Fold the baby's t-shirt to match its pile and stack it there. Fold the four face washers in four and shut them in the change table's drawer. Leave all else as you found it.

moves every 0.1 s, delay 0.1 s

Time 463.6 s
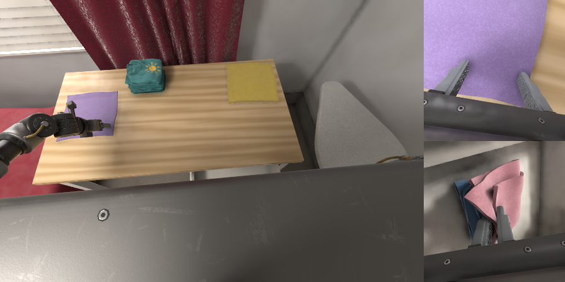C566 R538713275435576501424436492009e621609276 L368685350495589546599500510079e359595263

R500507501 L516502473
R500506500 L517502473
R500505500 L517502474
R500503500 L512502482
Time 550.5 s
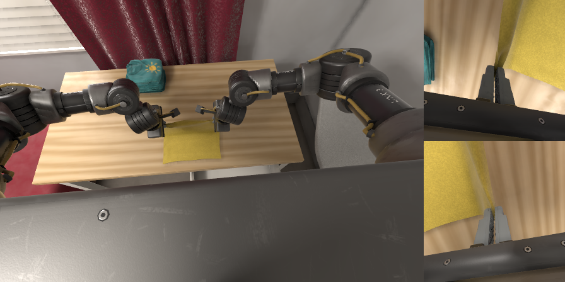C566 R499662347479589539495459591005e574581332 L447663342501591542510541410004e385583306

R502503481504501500500 L501503480504500501500
R502505481503501500500 L501505480503500501500
R502508480 L501508480
R502509480502500500500 L501510480502499500500e502510494
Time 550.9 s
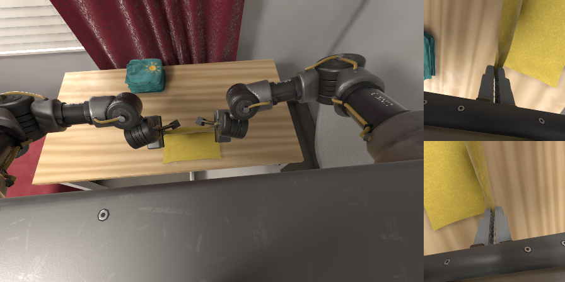C566 R500663339479587545496453588005e573584330 L447663333501588548510547412004e385587303

R502510481503500500500 L501510480503499500500
R502511483503500500500 L501511481503500501500
R502512484502500500500 L500511483502500501500
R501512486e497508495 L500512485
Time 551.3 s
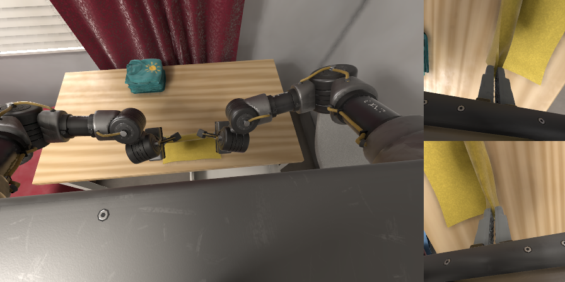C566 R501667331478585548496450586005e572590328 L448667326500586551510550414004e385591300

R501513487499500499500e497506496 L500513487499500500500
R501514489498500499500e498504497 L500515488497500500500
R502515489497500500500e500504497 L500515489497500500500
R502515490497500500500e500504498 L500515490497500500500
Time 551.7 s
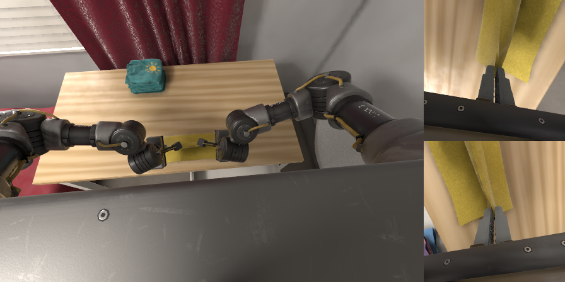C566 R501672326479585548495450587005e571593326 L448673320500587550510549414004e385594298

R502514493e500503499 L500514492
R501513494498500499500e498502499 L500512494498500500500
R501512495497500499500 L500511495497501500500
R501511496497500500500 L499511497
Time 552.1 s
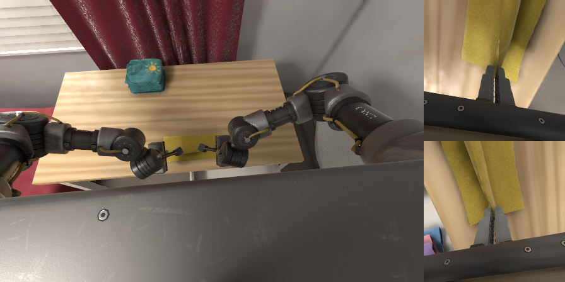C566 R501678323479587545495453588005e571594325 L448678316500588547510547412004e384595297

R501510498497500500500 L499510498498500500500
R501506499 L500506499
L500502499499500500500
hold
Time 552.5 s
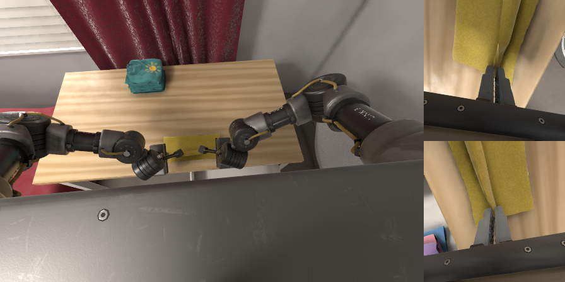C566 R501681321479588542495456590005e571595325 L449682315501590544510544411004e385595297

hold
hold
R500500502 L499501498
R499501503500500500504 L499501496499500500504
R499501502498500500500 L499501495497500500500
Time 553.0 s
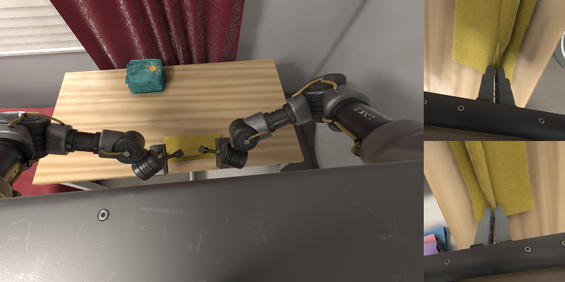C566 R501681322479588542495457590005e571595325 L449682315501590544510544411004e385595297

R500501499495499499507 L499501495495500499510
R501501496494499499500 L500501496494500499500
R501502495493500499507 L500501496494500500508
R500502495493500499500 L502501496493500500500
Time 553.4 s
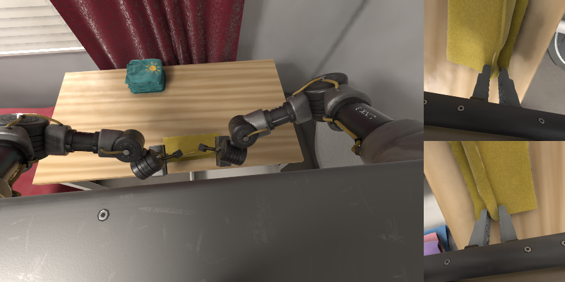C566 R501682322479591537494461592015e571594325 L448682313502592539510539408014e384595296

R500501495492499499508 L501501495492500499508
R500500495492499499500 L501501495491500499500
R501500495491499499507 L500501495491500499506
R500500495492500499500 L500500495492500500500
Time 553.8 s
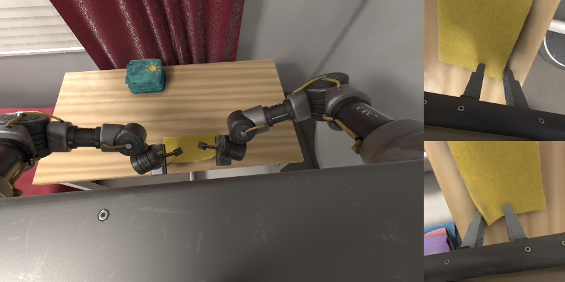C566 R501682319480594527493471595030e571594325 L448683311503596529510529405030e385595298

R501500495493500499507 L500499495493500500507
R501499495494499500500 L501499496494500500500
R501499496494499500500 L501500496494500499500
hold
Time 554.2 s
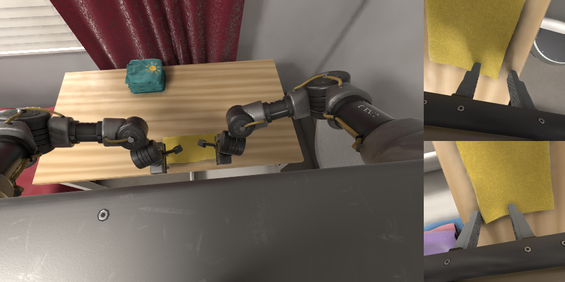C566 R502682317481597517492481598044e571593326 L449683309503598519510519402043e387594299

L500500499498500500500
R499497500 L499497500
R500494500501500500500 L500494500501500500500
R500489500 L500489500
